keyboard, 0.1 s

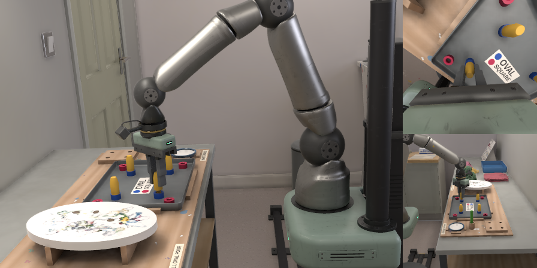R -139 434 1172, 0 100 0, -71 0 70, 20. Base. Camera 1317, -2 26 96, 100 7 0

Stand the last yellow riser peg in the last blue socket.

> f4 x20
